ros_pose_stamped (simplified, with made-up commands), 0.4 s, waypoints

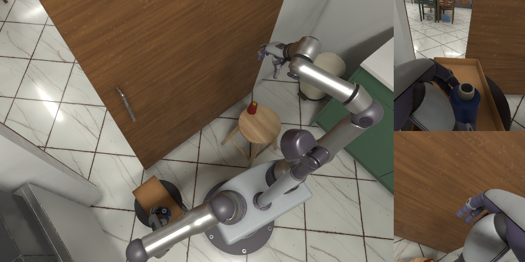R 411 -215 1217, 0 0 -100, 100 0 0, 93, tips 17 -3 137, 28 106 138, 5 106 138, -17 107 134. L 188 447 525, 27 -58 -77, -90 -43 0, 53, tips 17 -17 137, 26 -85 138, 5 -86 138, -14 -79 134. Camera -83 383 2189, 35 -19 -92, -47 -88 0
right_pose: {position: {x: 0.4110, y: -0.2152, z: 1.2167}, orientation: {x: 0.707, y: 0.707, z: 0.000, w: 0.000}}
right_gripper: {position: 0.0930}
right_thumb: {thumb_x: 0.0167, thumb_y: -0.0033, thumb_z: 0.1369}
right_index: {index_x: 0.0275, index_y: 0.1062, index_z: 0.1384}
right_middle: {middle_x: 0.0055, middle_y: 0.1063, middle_z: 0.1379}
right_ring: {ring_x: -0.0168, ring_y: 0.1071, ring_z: 0.1339}
left_pose: {position: {x: 0.1881, y: 0.4471, z: 0.5248}, orientation: {x: 0.795, y: -0.503, z: 0.285, w: 0.183}}
left_gripper: {position: 0.0526}
left_thumb: {thumb_x: 0.0174, thumb_y: -0.0165, thumb_z: 0.1369}
left_index: {index_x: 0.0255, index_y: -0.0849, index_z: 0.1382}
left_middle: {middle_x: 0.0055, middle_y: -0.0863, middle_z: 0.1377}
left_ring: {ring_x: -0.0143, ring_y: -0.0792, ring_z: 0.1339}

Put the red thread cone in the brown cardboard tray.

right_pose: {position: {x: 0.4288, y: -0.2318, z: 1.1772}, orientation: {x: 0.707, y: 0.707, z: 0.000, w: 0.000}}
right_gripper: {position: 0.0769}
right_thumb: {thumb_x: 0.0167, thumb_y: 0.0047, thumb_z: 0.1377}
right_index: {index_x: 0.0271, index_y: 0.1028, index_z: 0.1390}
right_middle: {middle_x: 0.0055, middle_y: 0.1035, middle_z: 0.1379}
right_ring: {ring_x: -0.0172, ring_y: 0.1065, ring_z: 0.1339}
left_pose: {position: {x: 0.1795, y: 0.4662, z: 0.5609}, orientation: {x: 0.795, y: -0.504, z: 0.285, w: 0.183}}
left_gripper: {position: 0.0895}
left_thumb: {thumb_x: 0.0162, thumb_y: 0.0039, thumb_z: 0.1369}
left_index: {index_x: 0.0280, index_y: -0.1063, index_z: 0.1382}
left_middle: {middle_x: 0.0055, middle_y: -0.1075, middle_z: 0.1377}
left_ring: {ring_x: -0.0169, ring_y: -0.1052, ring_z: 0.1341}
